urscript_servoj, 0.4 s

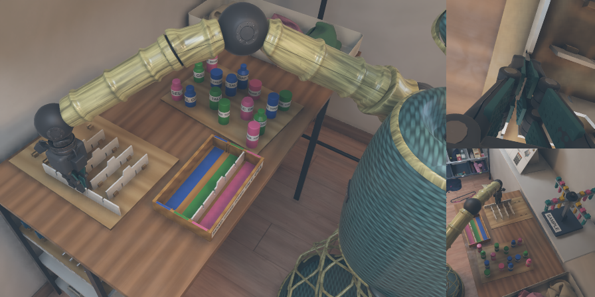R joints 119 -10 31 58 -25 -64 50, 905 142 856, 0 1 -100, -24 -97 -1, 3. Torso joints 498. Camera 362 663 1726, 17 -65 -74, -96 -29 3
servoj([2.0699, -0.1817, 0.5453, 1.0129, -0.4322, -1.1256, 0.8686])
rq_move(247)
set_torso([0.498])

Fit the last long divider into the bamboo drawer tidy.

servoj([2.0866, -0.1806, 0.5488, 1.0124, -0.4251, -1.1412, 0.8661])
rq_move(255)
